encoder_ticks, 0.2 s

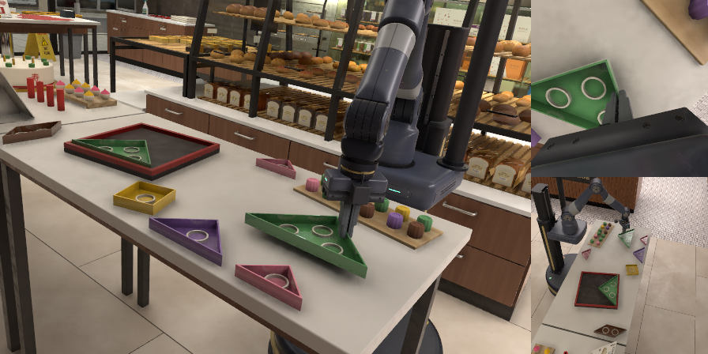R joints -16 47 81 0 52 150, 535 137 861, 0 0 -100, -72 70 0, 2. Torso joints 491. Base. Camera 1285 483 1269, -75 -55 -36, -63 77 11
1866,2585,2968,2051,2640,3753,2,491,0,0,2048

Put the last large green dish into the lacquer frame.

1889,2531,2978,2046,2680,3698,0,491,0,0,2048
